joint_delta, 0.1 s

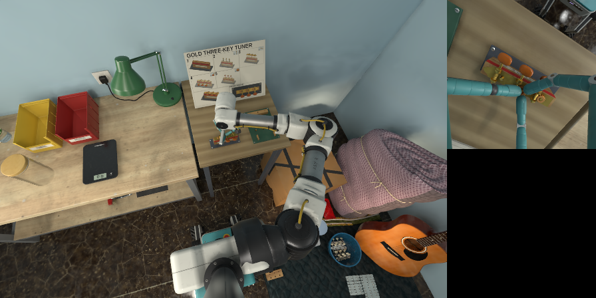R joints 75 43 -87 111 77 -87 -22, 544 -154 43, 0 0 -100, 0 100 0, 6, tips 0 -7 166, 9 5 167, -9 5 167. Torso joints 430. Base. Camera 42 -22 1052, 40 -10 -91, -24 -97 0

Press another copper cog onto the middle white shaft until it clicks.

R496499498497496503499494t500509494i488494493m512493493 B500500500
